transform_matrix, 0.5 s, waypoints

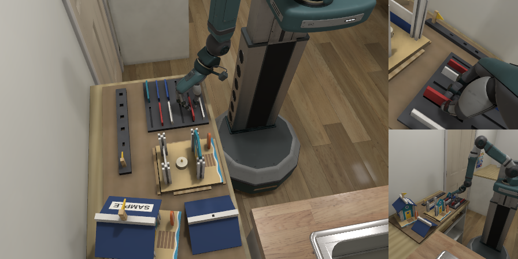R 231 -426 922, 22 8 -97, 0 -100 -8, 3, tips 15 37 125, 21 55 126, 4 56 126. Base. Camera 866 -542 1741, -54 11 -83, 19 98 1
matrix: 0.975 0.002 0.223 0.231 -0.016 -0.997 0.079 -0.426 0.223 -0.081 -0.972 0.922; gripper: 0.003; thumb: 0.015 0.037 0.125; index: 0.021 0.055 0.126; middle: 0.004 0.056 0.126
base: 0.000 0.000 0.000

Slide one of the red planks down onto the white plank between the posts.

matrix: 0.972 0.020 0.235 0.360 -0.042 -0.966 0.254 -0.510 0.233 -0.257 -0.938 1.046; gripper: 0.000; thumb: 0.015 0.040 0.124; index: 0.021 0.053 0.126; middle: 0.004 0.055 0.125
